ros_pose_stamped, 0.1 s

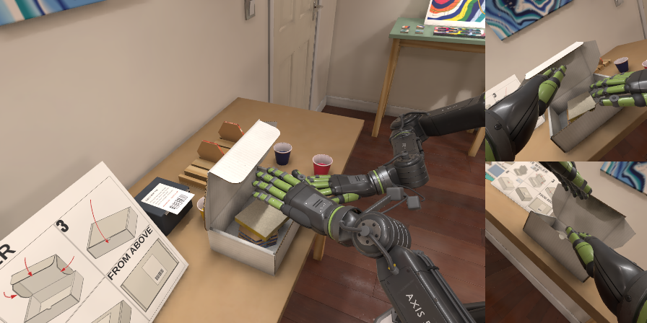R 465 -4 36, 46 21 -86, 85 16 50, 25, tips 56 104 74, 27 135 106, 4 154 102, -18 145 97, -40 123 85. L 528 92 129, 38 -38 -85, -77 38 -51, 29, tips 55 -104 74, 27 -143 97, 4 -153 103, -18 -142 100, -40 -122 85. Base. Camera 473 565 614, 26 -76 -60, -96 -29 -5
right_pose: {position: {x: 0.4647, y: -0.0040, z: 0.0365}, orientation: {x: 0.605, y: 0.752, z: 0.236, w: 0.118}}
right_gripper: {position: 0.0252}
right_thumb: {thumb_x: 0.0558, thumb_y: 0.1040, thumb_z: 0.0743}
right_index: {index_x: 0.0267, index_y: 0.1347, index_z: 0.1063}
right_middle: {middle_x: 0.0044, middle_y: 0.1536, middle_z: 0.1015}
right_ring: {ring_x: -0.0177, ring_y: 0.1450, ring_z: 0.0974}
right_little: {little_x: -0.0396, little_y: 0.1230, little_z: 0.0850}
left_pose: {position: {x: 0.5285, y: 0.0923, z: 0.1294}, orientation: {x: -0.485, y: 0.829, z: -0.269, w: 0.069}}
left_gripper: {position: 0.0292}
left_thumb: {thumb_x: 0.0554, thumb_y: -0.1041, thumb_z: 0.0742}
left_index: {index_x: 0.0268, index_y: -0.1434, index_z: 0.0970}
left_middle: {middle_x: 0.0043, middle_y: -0.1531, middle_z: 0.1029}
left_ring: {ring_x: -0.0176, ring_y: -0.1418, ring_z: 0.1002}
left_little: {little_x: -0.0395, little_y: -0.1224, little_z: 0.0852}
base: {forward: 0.0000, left: 0.0000, turn_left: 0.000}

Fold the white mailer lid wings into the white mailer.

right_pose: {position: {x: 0.4627, y: -0.0005, z: 0.0618}, orientation: {x: 0.657, y: 0.702, z: 0.258, w: 0.092}}
right_gripper: {position: 0.0286}
right_thumb: {thumb_x: 0.0555, thumb_y: 0.1037, thumb_z: 0.0740}
right_index: {index_x: 0.0267, index_y: 0.1427, index_z: 0.0973}
right_middle: {middle_x: 0.0044, middle_y: 0.1536, middle_z: 0.1016}
right_ring: {ring_x: -0.0177, ring_y: 0.1451, ring_z: 0.0970}
right_little: {little_x: -0.0399, little_y: 0.1224, little_z: 0.0853}
left_pose: {position: {x: 0.5145, y: 0.1048, z: 0.1325}, orientation: {x: -0.520, y: 0.805, z: -0.285, w: 0.005}}
left_gripper: {position: 0.0299}
left_thumb: {thumb_x: 0.0552, thumb_y: -0.1038, thumb_z: 0.0743}
left_index: {index_x: 0.0267, index_y: -0.1433, index_z: 0.0970}
left_middle: {middle_x: 0.0043, middle_y: -0.1561, middle_z: 0.0989}
left_ring: {ring_x: -0.0176, ring_y: -0.1438, ring_z: 0.0982}
left_little: {little_x: -0.0395, little_y: -0.1228, little_z: 0.0847}
base: {forward: -0.0001, left: 0.0000, turn_left: 0.000}
